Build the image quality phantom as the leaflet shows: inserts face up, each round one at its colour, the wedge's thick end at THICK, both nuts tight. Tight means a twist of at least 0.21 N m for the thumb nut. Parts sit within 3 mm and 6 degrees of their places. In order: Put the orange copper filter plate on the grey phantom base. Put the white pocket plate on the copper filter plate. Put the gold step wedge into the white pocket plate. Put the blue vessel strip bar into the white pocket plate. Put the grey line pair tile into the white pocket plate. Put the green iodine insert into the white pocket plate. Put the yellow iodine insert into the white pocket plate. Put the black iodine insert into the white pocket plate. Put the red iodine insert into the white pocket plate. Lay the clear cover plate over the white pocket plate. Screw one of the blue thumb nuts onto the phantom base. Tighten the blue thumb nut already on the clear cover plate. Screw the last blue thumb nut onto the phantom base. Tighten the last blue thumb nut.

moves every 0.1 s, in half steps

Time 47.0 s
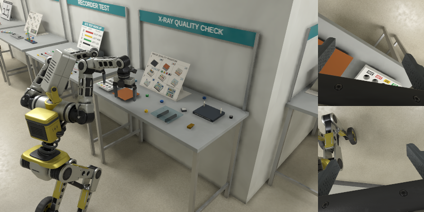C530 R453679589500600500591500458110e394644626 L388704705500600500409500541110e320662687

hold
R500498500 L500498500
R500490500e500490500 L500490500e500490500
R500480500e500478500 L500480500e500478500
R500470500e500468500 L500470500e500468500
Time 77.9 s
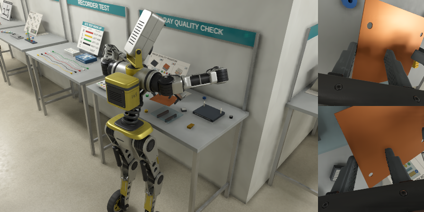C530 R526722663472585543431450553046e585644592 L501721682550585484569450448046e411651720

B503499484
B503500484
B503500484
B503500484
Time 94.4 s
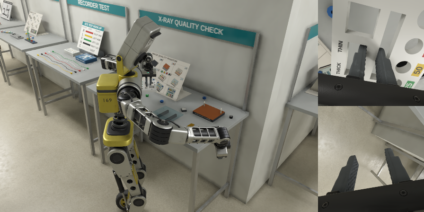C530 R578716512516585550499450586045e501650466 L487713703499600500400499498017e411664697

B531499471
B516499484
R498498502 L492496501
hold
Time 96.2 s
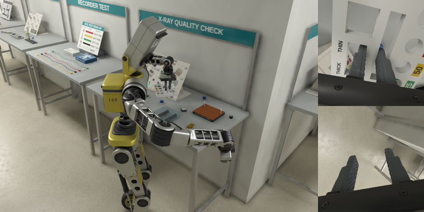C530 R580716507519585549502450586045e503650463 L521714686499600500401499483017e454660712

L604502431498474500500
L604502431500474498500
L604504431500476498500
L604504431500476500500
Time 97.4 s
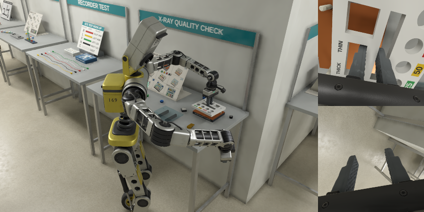C530 R581716507519585549502450586045e503650463 L588723642499600500426499433017e532651684

L533510481498492498500
hold
hold
hold
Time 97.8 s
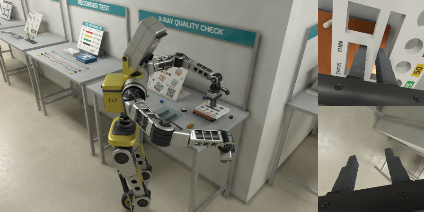C530 R580716507519585549502450586045e503650463 L592724639500600500428500430017e534653680

hold
hold
L498498528e491490513
L499500554e484494525
L498502568500498500500
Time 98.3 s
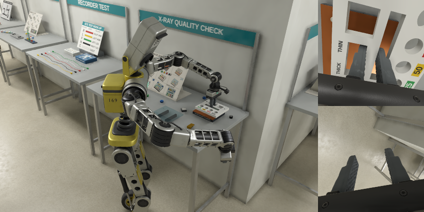C530 R580716507518585549502450586045e503650463 L592724645500600499428500430017e532652683

L498506572
L497508564
L498510550
L498510528
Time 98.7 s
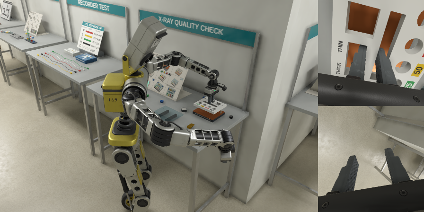C530 R580716507518585549502450586045e503650463 L591727659500600500429500430017e528653688

L499508508
L500508500
L500510500
L500510500
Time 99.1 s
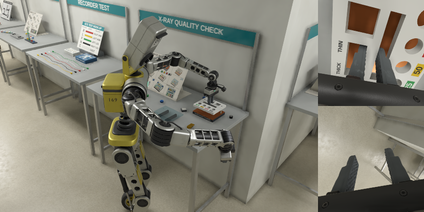C530 R580716507518585549502450586045e503650463 L591729660500600500429500430017e528655689

L500510500
hold
hold
hold
hold
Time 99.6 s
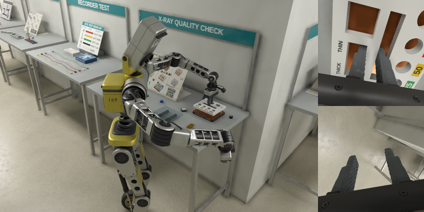C530 R580716507519585549502450586045e503650463 L591731661500600500429500430017e528655688

L500514498
L500530498
L500532500
L500524500
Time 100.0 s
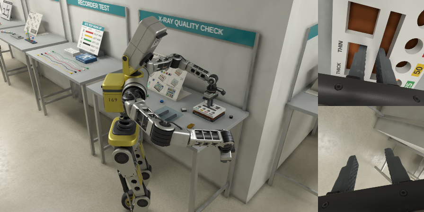C530 R581716507518585549502450586045e503650463 L591736660500600500429500430017e529658687

L500514500
L500508500
hold
hold
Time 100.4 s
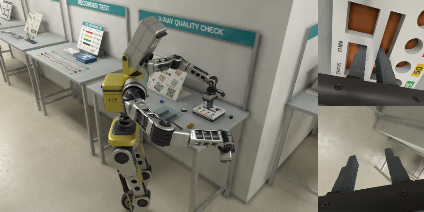C530 R580716507519585549502450586045e503650463 L591739660500600500429500430017e529659687

L500500500500500500510
L500500500500500500509
hold
hold
hold
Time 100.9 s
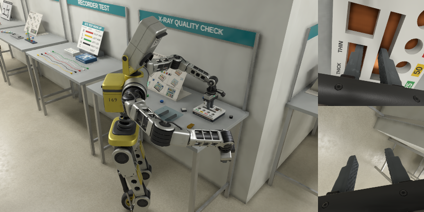C530 R580716507519585549502450586045e503650463 L591739660500600500429500430026e529659687

L498490500
L498476500
L500464500
L498460496500498500500
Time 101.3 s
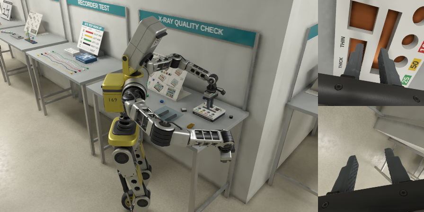C530 R580716507519585549502450586045e503650463 L591734660500600500429500430026e528657688

L484456479500488500500
L464458459500472500500
L449468442500444500500e489472511
L440480429500422502500
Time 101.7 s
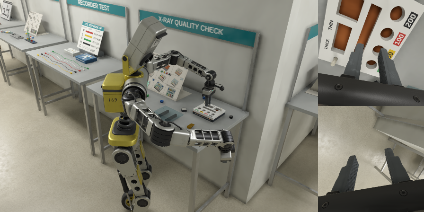C530 R580716507519585549502450586045e503651463 L584725652501600500447500415026e526652691

L435490423500412502500
L433496421500408500500
L433502423498408500500
L435506423498410500500
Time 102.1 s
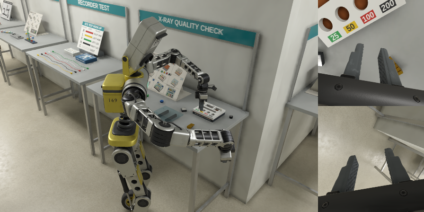C530 R580716507519585549502450586045e503651463 L570724635501600500513500401026e526650690

L435510423500410502500e524496472
L433514423500408502500
L442516433500418500500
L455516446498434500500
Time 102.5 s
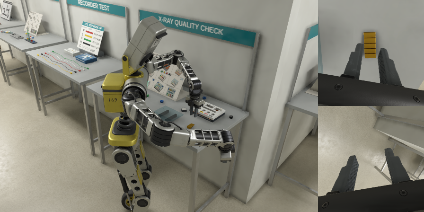C530 R580716507518585549502450586045e503650463 L556727619501600501571500430026e532650683

L471510466498458500500
L489504487
L498500498500496502500
L500500500
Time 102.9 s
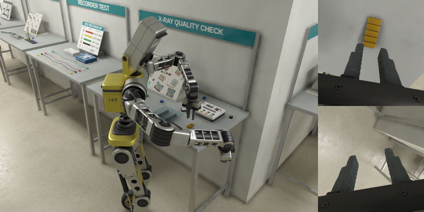C530 R580716507518585549502450586045e503650463 L552728614500600500583500444026e534651680

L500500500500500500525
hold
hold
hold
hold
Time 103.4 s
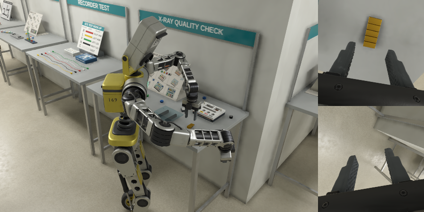C530 R580716507519585549502450586045e503650463 L552728614500600500583500444051e534651680

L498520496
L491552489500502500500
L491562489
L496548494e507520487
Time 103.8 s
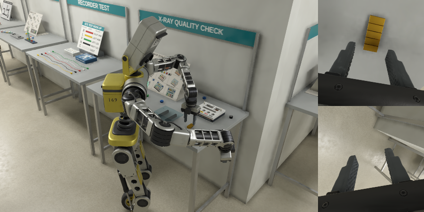C530 R580716507519585549502450586045e503650463 L551737612500600500583500444051e535656678

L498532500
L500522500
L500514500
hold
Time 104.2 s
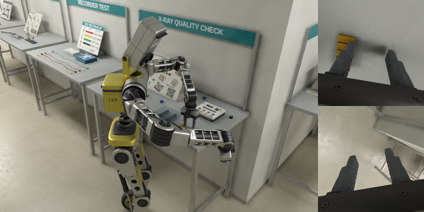C530 R580716507519585549502450586045e503650463 L551742612500600500583500444051e536658677

hold
L500478500
L502452502
L507434509
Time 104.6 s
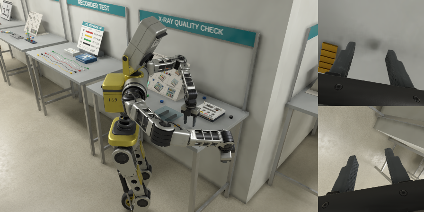C530 R580716507518585549502450586045e503650463 L551737612500600500583500444051e535656678

L511434517
L507460513
L502488504
hold
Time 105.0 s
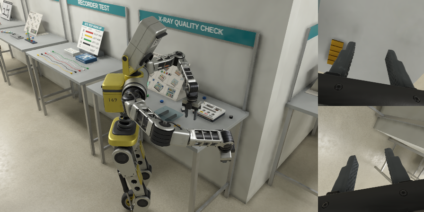C530 R580716507519585549502450586045e503650463 L552728615500600500583500444051e533651681

hold
L472496498500502500500
L441492495500506500500e495490508
L419490491500510500500e497486506
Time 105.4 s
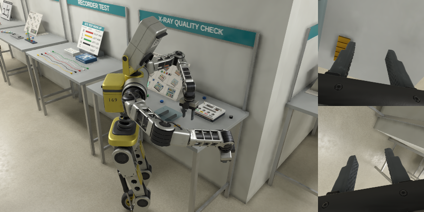C530 R580716507518585549502450586045e503650463 L546727614500600500581500442051e533650682

L409492490500510500500
L421502491500508502500
L443512495500508502500
L470512499
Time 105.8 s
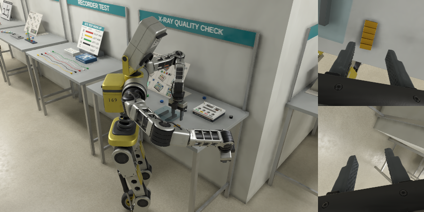C530 R580716507519585549502450586045e503650463 L529727612500600500577500436051e533651681

hold
hold
hold
L493532491
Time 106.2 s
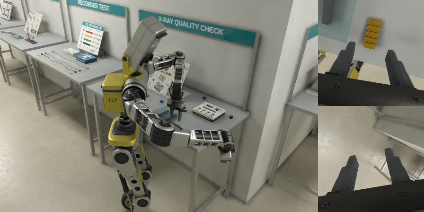C530 R580716507519585549502450586045e503650463 L528729612500600500577500436051e533651681

L487562483500502500500
L491560489e512536477
L498544496e505524490
L500528500e502514496
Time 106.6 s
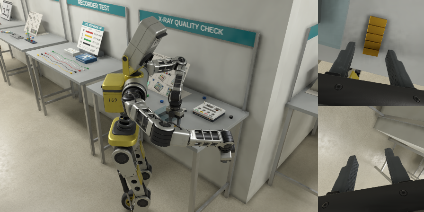C530 R580716507519585549502450586045e503650463 L526741610500600500576500435051e536659677

L500518500
hold
L500502500
hold
hold
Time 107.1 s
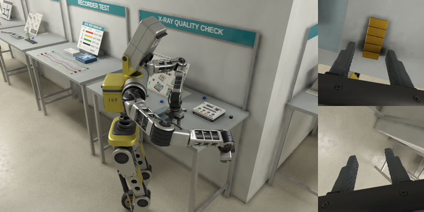C530 R580716507519585549502450586045e503650463 L526742610500600500576500435051e536660676

L500500500500500500460
L500500500500500500460
L500500500500500500461
hold
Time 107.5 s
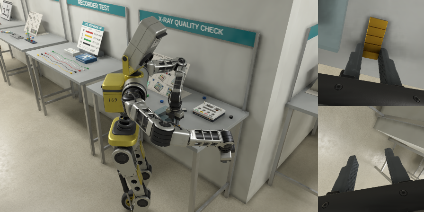C530 R580716507519585549502450586045e503650463 L526742610500600500576500435026e536660676

L500494500
L500482500
L506464505500504500500
L515444515500512500500
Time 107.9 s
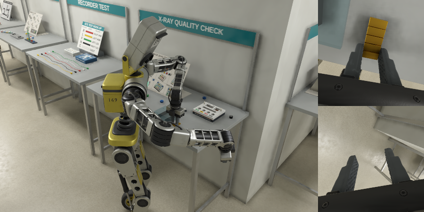C530 R580716507519585549502450586045e503650463 L527737611500600500574500433026e535658677

L533430531500526500500
L553428552500546500500
L570436566500560500500
L579450576500564500500e446466555
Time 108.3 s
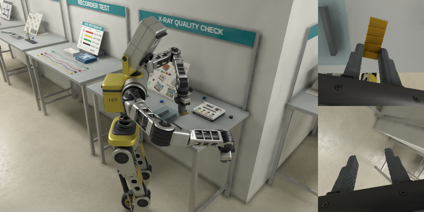C530 R580716507519585549502450586045e503650463 L540722623500600499546500411026e527647689

L583466579500564500500e452480546
L585476583502564498500e461490533
L588486585502564498500
L587494583500564500500
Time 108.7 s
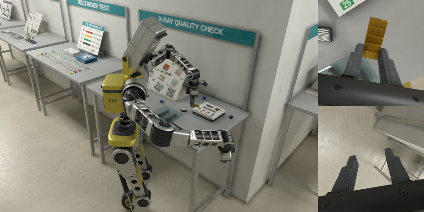C530 R580716507519585549502450586045e503651463 L559717642500600499499499400026e517645698

L587500583500564500500
L587508583502564498500
L587516583502564498500
L587524581500564498500
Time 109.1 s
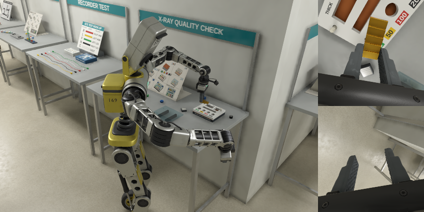C530 R580716507519585549502450586045e503651463 L578720660499600499453499412026e518647698

L576530572500558498500
L559532555502546498500
L537526533502530498500
L515512511502514498500
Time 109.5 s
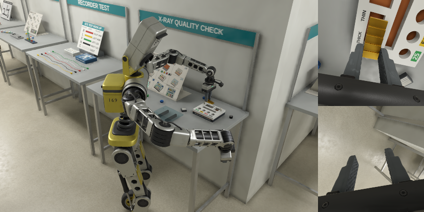C530 R580716507519585549502450586045e503651463 L589726671500600500429499429026e523652694

L504502500
hold
hold
hold
L500516498503500490500
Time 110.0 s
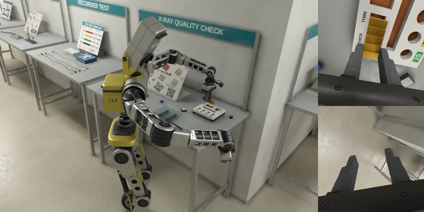C530 R580716507519585549502450586045e503651463 L589726671500600500429500430026e523652693

L502532496506500481500
L500530498503500486500e495502506
L500518498
L500510498
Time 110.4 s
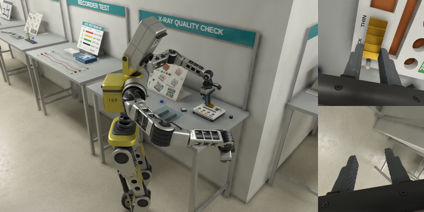C530 R580716507519585549502450586045e503650463 L589731670510600503429509430026e521652695

L500508498
L500504500
L498502500
L496500500
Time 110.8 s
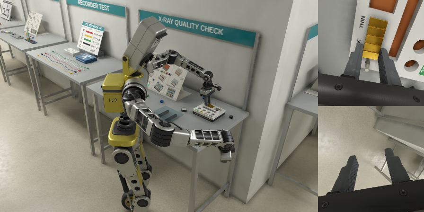C530 R580716507518585549502450586045e503651463 L589733670509600503429509430026e522653695

L494500501
L496500500499500506500
L500500500497500512500
L502504500495500512500
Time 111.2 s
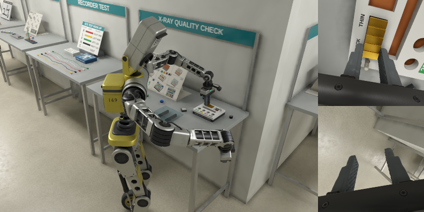C530 R580716507519585549502450586045e503650463 L589733670505600501429504429026e523653694

L502506500495500508500
L502508500498500504500
L502508500
L502504500
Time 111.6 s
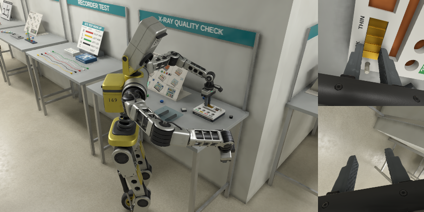C530 R580716507519585549502450586045e503650463 L589735670500600499429500429026e524655692

hold
hold
L500500500500500500512
hold
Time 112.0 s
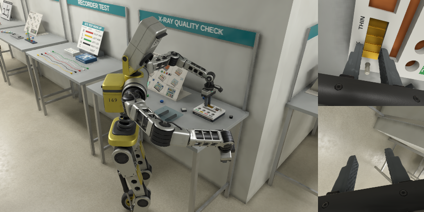C530 R580716507519585549502450586045e503650463 L589735670501600500429500429038e525655692

hold
hold
L500496500
L500484500
L496466500
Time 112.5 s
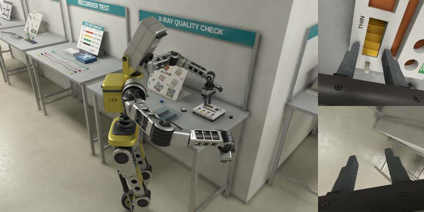C530 R580716507519585549502450586045e503651463 L589734670500600500429500429038e524654692

L488448501
L466442501
L432448502
L416462503500500502500
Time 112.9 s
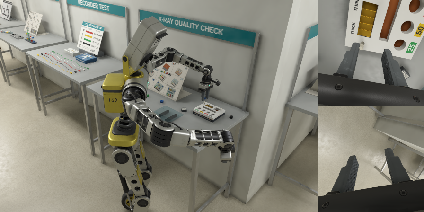C530 R581716507518585549502449586045e503651463 L581722671501600500429500429038e516649699

L424480502
L448492500
L476498500
hold
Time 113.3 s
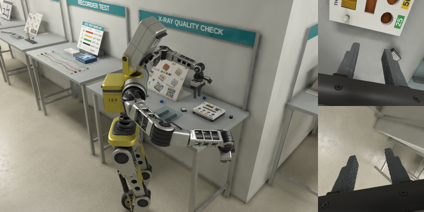C530 R580716507519585549502450586045e503651463 L569719671500600500429500429038e507649705

hold
hold
B499500504
B497500510
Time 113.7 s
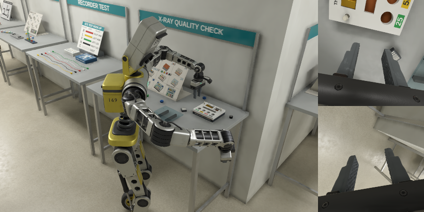C530 R581716507518585549502450586045e503650463 L569719671500600500429500429038e507649705

B495500518
B493500526
R500500502 L498500502 B491500534
B489499541
